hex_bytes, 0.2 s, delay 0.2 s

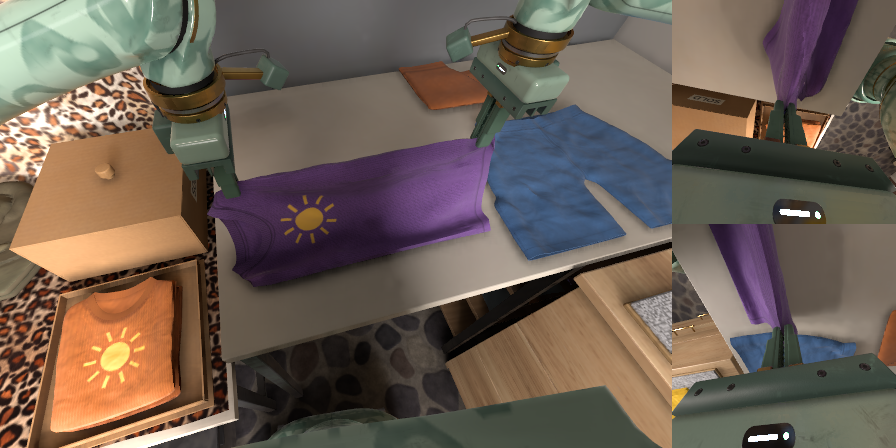R 222 301 364, -1 100 0, -26 -1 96, 4. L -141 302 265, 0 100 -1, 25 -1 -97, 4. Base. Head -8 56. Camera 564, 0 83 56, 100 0 0

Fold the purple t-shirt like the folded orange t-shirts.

80074A78F800800800FCE7FD8B8795800800800FD2800800800800800
